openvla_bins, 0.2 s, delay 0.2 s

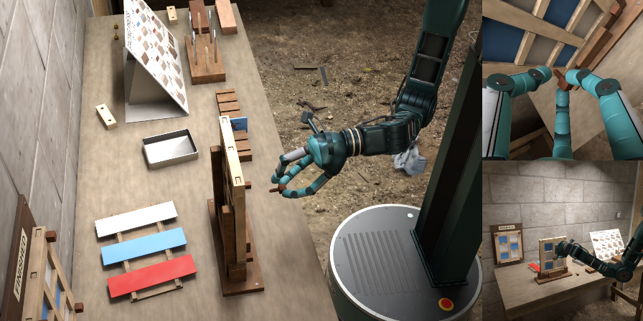R 94 49 1246, -74 56 37, 65 46 60, 21, tips 0 -24 153, 11 7 155, -17 10 156. Base. Camera 1926, -2 -72 -70

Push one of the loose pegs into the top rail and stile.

118 123 96 128 128 128 11 128 128 128 128 128 128 128 128 128 128 128 128
